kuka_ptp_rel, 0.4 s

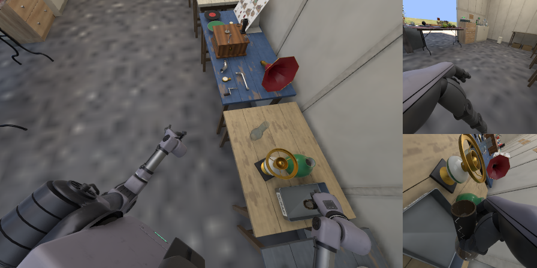R joints -9 37 106 28 -55 -34, 460 -474 869, 19 -45 -88, 82 56 -11, 37, tips 14 16 124, 22 68 125, 5 68 125, -12 43 56, -28 40 51. L joints -10 11 100 141 66 -56, 441 366 777, 64 10 -77, 12 -99 -3, 96, tips 15 12 123, 26 -105 124, 5 -106 125, -16 -106 122, -40 -102 103. Torso joints 508. Base. Camera 209 31 1597, 33 21 -92, 53 -85 0

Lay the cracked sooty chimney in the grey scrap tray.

R: PTP_REL {A1 0.54, A2 -2.46, A3 -3.24, A4 -1.16, A5 2.26, A6 -2.60}
R: GRIP(21.8)
L: PTP_REL {A1 -0.03, A2 0.08, A3 0.03, A4 0.06, A5 0.02, A6 0.01}
